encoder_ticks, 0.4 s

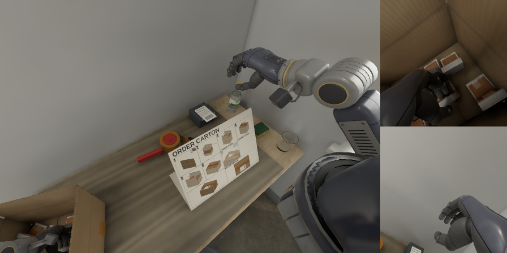R joints 95 69 -59 128 77 -57 12, 443 -287 518, 55 15 -82, 79 21 57, 25, tips 15 26 124, 21 67 126, 4 66 125, -13 67 121, -27 69 109. L joints 95 68 -130 92 64 -39 12, 305 368 60, -38 -9 -92, -92 7 37, 23, tips 15 -27 124, 21 -64 125, 4 -64 125, -13 -65 121, -28 -65 109. Torso joints 740. Base. Head -20 50. Camera 104 -26 797, 60 -22 -77, -34 -94 0
3131,2829,1382,3507,2923,1403,2181,25,15,26,124,21,67,126,4,66,125,-13,67,121,-27,69,109,3129,2817,570,3096,2777,1607,2180,23,15,-27,124,21,-64,125,4,-64,125,-13,-65,121,-28,-65,109,740,0,0,2048,1820,2617

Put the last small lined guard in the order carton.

3132,2828,1381,3507,2924,1403,2181,25,15,26,124,21,67,126,4,66,125,-13,67,121,-27,69,109,3135,2835,579,3120,2784,1593,2184,25,15,-26,124,21,-66,125,4,-66,125,-13,-67,122,-28,-69,109,740,0,0,2048,1819,2617
